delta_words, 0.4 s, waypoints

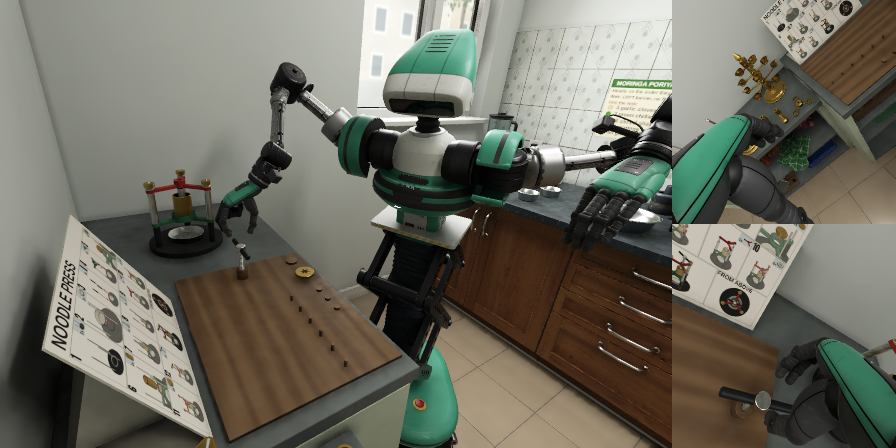R -240 383 824, 0 100 0, -95 0 -30, 40, tips 15 20 124, 24 74 125, 6 74 125, -10 40 66, -21 39 60. L 447 218 519, 0 100 -1, 90 1 43, 96, tips 15 12 123, 21 -106 124, 4 -106 125, -13 -107 122, -28 -104 102. Base. Camera 539, 2 39 92, 100 -5 0

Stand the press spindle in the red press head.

R right 1 down 31 tipaway 0 close 1t500501500i500499500m500499500r500500500l500500500 L right 0 B500500500
